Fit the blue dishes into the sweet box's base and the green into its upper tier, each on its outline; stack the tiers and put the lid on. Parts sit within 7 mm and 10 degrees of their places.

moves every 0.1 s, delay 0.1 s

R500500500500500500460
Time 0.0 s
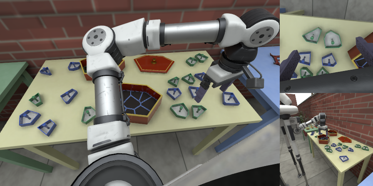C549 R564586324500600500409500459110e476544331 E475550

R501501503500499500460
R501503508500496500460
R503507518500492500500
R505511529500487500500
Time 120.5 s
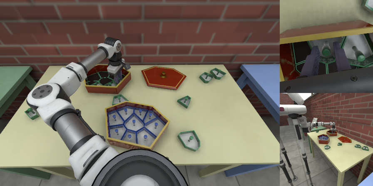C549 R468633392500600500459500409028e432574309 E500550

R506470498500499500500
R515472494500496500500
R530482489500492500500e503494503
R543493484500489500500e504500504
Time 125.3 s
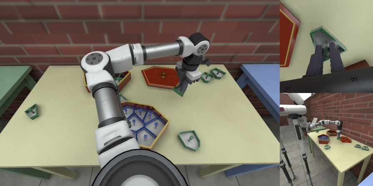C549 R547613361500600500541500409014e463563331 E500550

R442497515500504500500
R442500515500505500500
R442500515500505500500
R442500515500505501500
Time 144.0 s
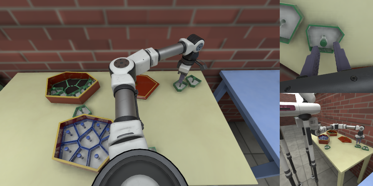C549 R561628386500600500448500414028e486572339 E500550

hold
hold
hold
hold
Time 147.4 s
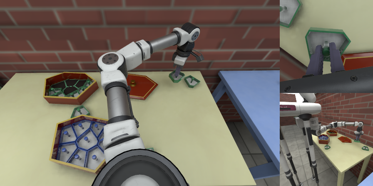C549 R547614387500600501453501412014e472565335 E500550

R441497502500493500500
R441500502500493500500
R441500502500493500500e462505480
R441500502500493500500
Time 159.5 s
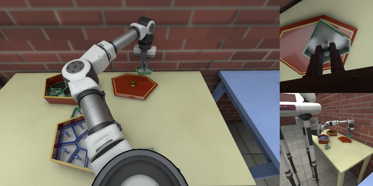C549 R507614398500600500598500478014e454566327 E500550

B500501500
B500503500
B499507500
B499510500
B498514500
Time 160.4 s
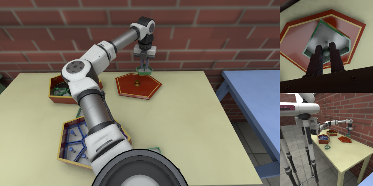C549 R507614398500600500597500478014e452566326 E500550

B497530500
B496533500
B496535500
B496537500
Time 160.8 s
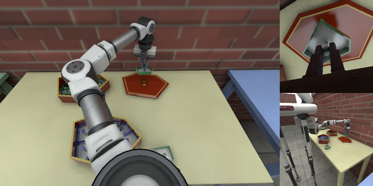C549 R507614398500600500597500478014e452566326 E500550

B496540500
B495542500
B495544500
B495545500
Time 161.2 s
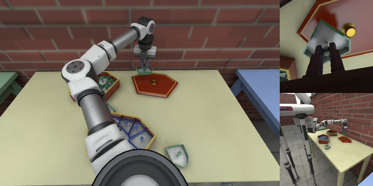C549 R507614398500600500597500478014e452566326 E500550

B495546500
B494547500
B494548500
B494549500
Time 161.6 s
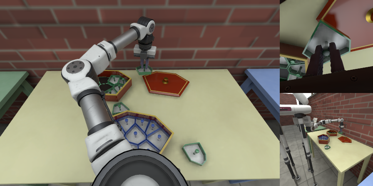C549 R507614398500600500597500478014e451566326 E500550

B494549500
B494549500
B495549500
B495548500
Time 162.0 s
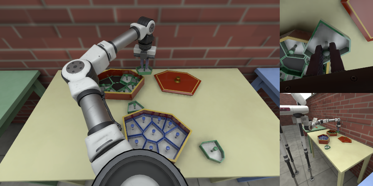C549 R507614398500600500597500478014e451566326 E500550

B495547500
B494546500
B495545500
B495543500
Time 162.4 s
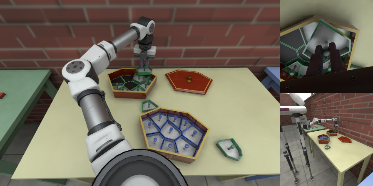C549 R507614398500600500597500478014e454566327 E500550

B495541500
B495539500
B496537500
B496534500
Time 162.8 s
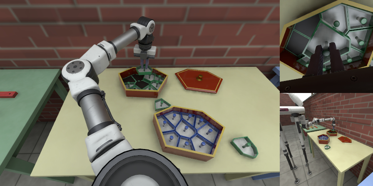C549 R507614399500600500597500478014e452566327 E500550

B497531500
B497528500
B497526500
B497523500
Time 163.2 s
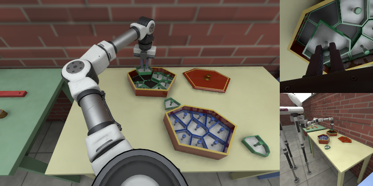C549 R507614398500600500597500478014e453566326 E500550

B498519500
B498515500
B499512500
B499509500
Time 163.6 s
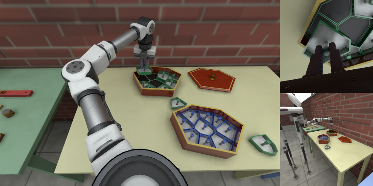C549 R507614398500600500597500478014e453566326 E500550

B499505500
hold
hold
hold
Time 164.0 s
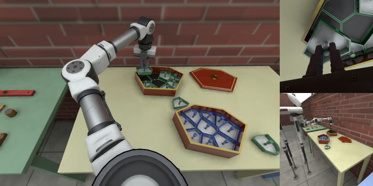C549 R507614398500600500597500478014e454566327 E500550

hold
hold
hold
R501504502
R501508505
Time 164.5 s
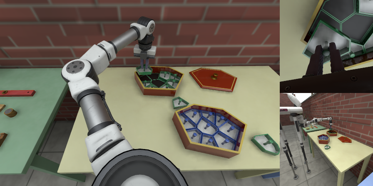C549 R507614399500600500597500478014e454566327 E500550

R502511506
R502511506
R501513504
R499515502
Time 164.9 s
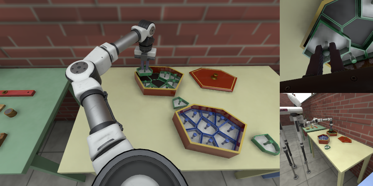C549 R507619401500600500597500478014e456568328 E500550

R498517501
R498518500
R499518500
R499517500
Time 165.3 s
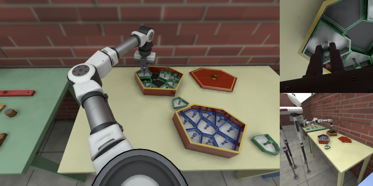C549 R507627401500600500597500478014e455572328 E500550

R500515500
R499514500
R500511500
R499508500
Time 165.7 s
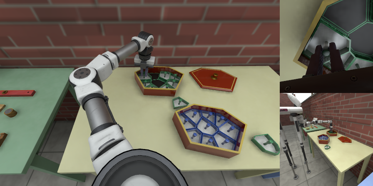C549 R507632401500600500597500478014e455574328 E500550

R500504500
hold
hold
R500500500500500500514
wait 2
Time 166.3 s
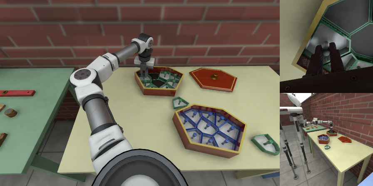C549 R506633401500600500597500478014e455575328 E500550

R500498500
R500489500
R501479499
R506468496
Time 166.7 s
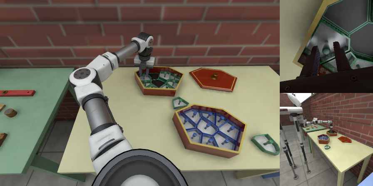C549 R507629401500600500597500478028e455573328 E500550

R512465490500501500500
R524474482500502500500
R534488473500503500500
R542498467499504500500
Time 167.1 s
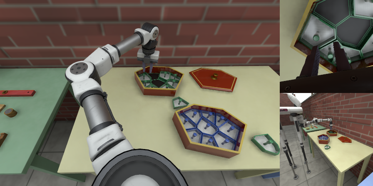C549 R515619395500600500597500475028e455568328 E500550

R545500465499504500500
R546500464500504500500
R546500464500504500500e513503507
R546500464500503500500
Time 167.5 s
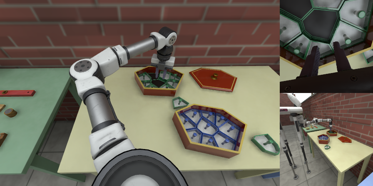C549 R533619380500600500595500470028e459568330 E500550

R546500464499503500500
R546500464500504500500
R546500464500504499500
R546500464500504499500
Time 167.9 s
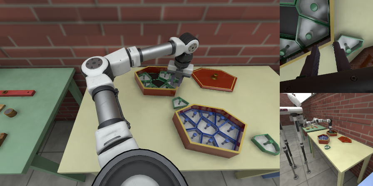C549 R552619366500600501594500465028e468567334 E500550

R546500464499504500500
R546500464499504500500
R546500464500504500500
R545500465500503500500
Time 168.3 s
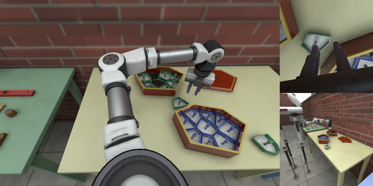C549 R570619351500600500592500460028e482566338 E500550

R545500464500503500500e540500506
R546500464500504500500e543503505
R546500464500504500500e544503503
R546499465500504500500e546499500
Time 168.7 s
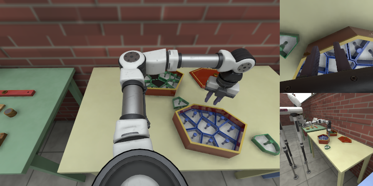C549 R589620337499600500590501456028e500567339 E500550

R546501464500504500500
R546500464500504499500
R546500464500503499500
R545500465500503500500
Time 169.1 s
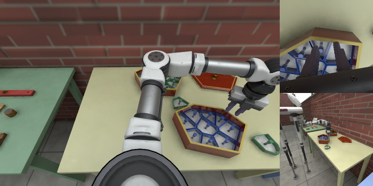C549 R607619322500600500587500451028e519566337 E500550

R546500464500504500500
R546500464500504500500
R546502464500504499500
R544509466500504499500
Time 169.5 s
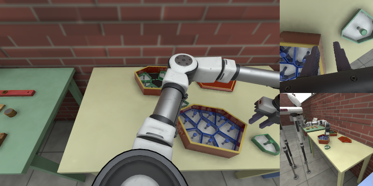C549 R626619308499600500585501447028e539565330 E500550

R540517469500503499500
R529523477500502500500
R518522485500502500500
R509514494
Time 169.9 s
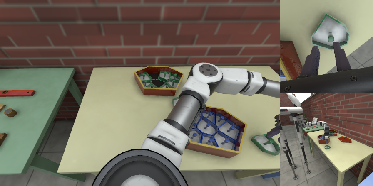C549 R638627298499600500583501444028e552569323 E500550

hold
R500500500
hold
hold
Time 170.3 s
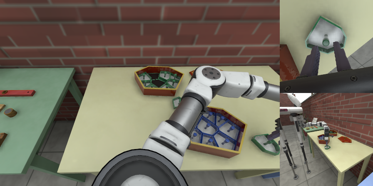C549 R639628297500600500582500443028e553570322 E500550

hold
hold
R500499501
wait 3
R501502500
R501505501
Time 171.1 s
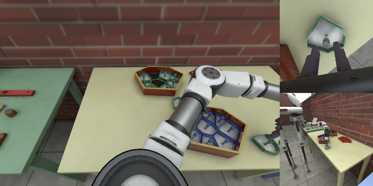C549 R639628297500600500582500443028e553570322 E500550

R501512501
R501518501
R501518501
R501513501500500500472
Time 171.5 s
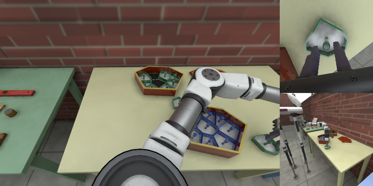C549 R640633298500600500582500443028e553572322 E500550

R500507500
R500503500
R500501500
hold
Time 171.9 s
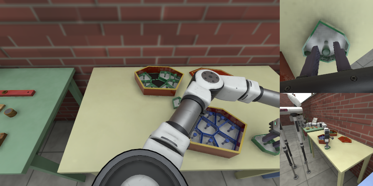C549 R640636298500600500582500443016e554573322 E500550

hold
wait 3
R500492500
R500480500
R499462501
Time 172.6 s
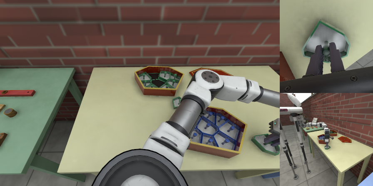C549 R640635298500600500582500443014e553573322 E500550

R496450504500503500500
R486447512500510500500
R474455522500517500500e473481515
R461472533500525500500e461491522
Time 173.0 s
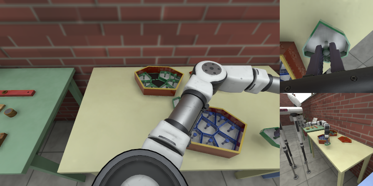C549 R636615301500600500577500436014e548562325 E500550

R454487539499530500500e452500525
R450497542499533500500e448504524
R449499543500534500500e445505521
R449500542500534500500e446507517
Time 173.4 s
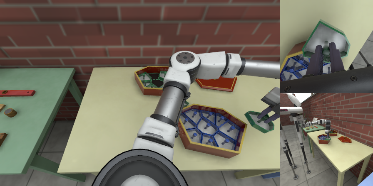C549 R618610316501600500545499411014e527563335 E500550

R449500542500534501500
R449500543500534501500
R449500543500535500500
R449500543500535500500
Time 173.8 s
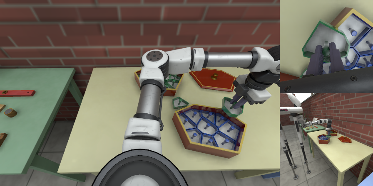C549 R600610332500600500505500400014e511565338 E500550

R449500542500534500500
R449500542500534500500
R449500543500534500500e454496494
R449500543500535500500e458490492
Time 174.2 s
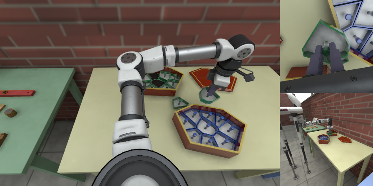C549 R577611351501600500453500412014e486567338 E500550

R449499543501534500500
R449499542500534500500
R449500543500534501500
R449500543500535500500
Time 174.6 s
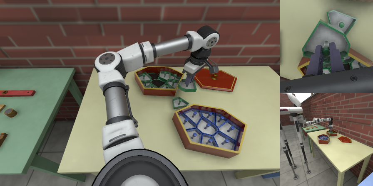C549 R556610368500600499418500443014e472566335 E500550

R450500542501535500500
R451504540501533500500
R456508537501530500500
R467511528500523500500
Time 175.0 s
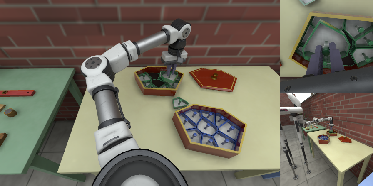C549 R536611385500600500401500485014e464568332 E500550

R479511518500515501500
R491507508500507501500
R497502503
hold
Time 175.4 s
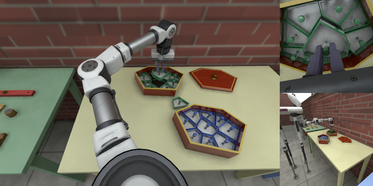C549 R528615391500600499400500504014e463569332 E500550

hold
R501505500
R502512501
R502517501
R501517501
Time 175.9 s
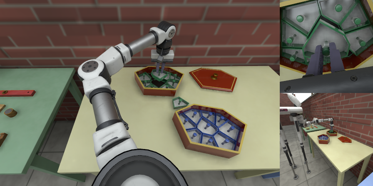C549 R529618392500600500400500504014e463571332 E500550

R500517500
R500517500
R500518499
R500517499
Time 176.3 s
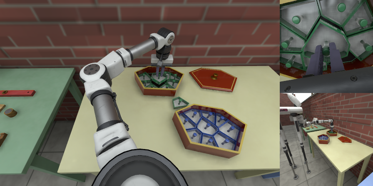C549 R529625392500600500400500504014e463574332 E500550

R500515499
R500513499
R500511499
R500509499
